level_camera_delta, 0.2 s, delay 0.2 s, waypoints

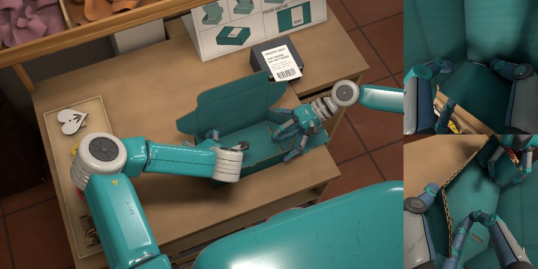R 173 1136 560, -79 53 -31, -36 1 93, 126, tips 0 -66 123, 5 0 123, 0 83 118, -3 0 123. L -31 1132 521, -29 80 53, 84 48 -26, 69, tips 0 46 123, 42 0 121, 0 -37 123, -36 0 123. Base. Camera 1168, -2 89 45, 100 2 0

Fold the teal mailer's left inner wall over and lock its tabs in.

R498501500500500500491t500513503i486500491m500476509r515500490 L498500500496499497494t500495501i498500502m500496501r496500500
